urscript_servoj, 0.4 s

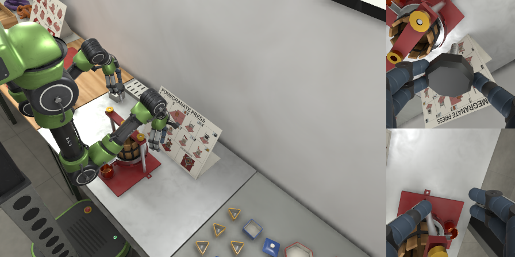R joints 12 -6 129 8 -102 150, 387 -304 312, -27 -18 -95, -90 -30 31, 45, tips 0 -32 146, 12 30 147, -12 31 147. L joints -30 5 127 -28 -102 -123, 462 29 375, 8 -24 -97, 82 56 -7, 49, tips 0 33 144, 12 -33 146, -12 -33 146. Torso joints 825. Base. Camera -143 -861 1291, 53 39 -75, 65 -76 6
servoj([0.2102, -0.0989, 2.2506, 0.1392, -1.7838, 2.6212]) # right
rq_move(163) # right
set_thumb([0.000, -0.032, 0.146]) # right
set_index([0.012, 0.030, 0.147]) # right
set_middle([-0.012, 0.031, 0.147]) # right
servoj([-0.5313, 0.0887, 2.2109, -0.4852, -1.7811, -2.1439]) # left
rq_move(156) # left
set_thumb([0.000, 0.033, 0.144]) # left
set_index([0.012, -0.033, 0.146]) # left
set_middle([-0.012, -0.033, 0.146]) # left
set_torso([0.825])
set_base([0.000, 0.000, 0.0000])

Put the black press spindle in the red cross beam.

set_thumb([0.000, -0.032, 0.145]) # right
servoj([-0.7939, 0.1744, 2.2507, -0.5333, -1.9196, -2.1594]) # left
rq_move(186) # left
set_thumb([0.000, 0.002, 0.134]) # left
set_index([0.012, -0.007, 0.139]) # left
set_middle([-0.012, -0.007, 0.139]) # left
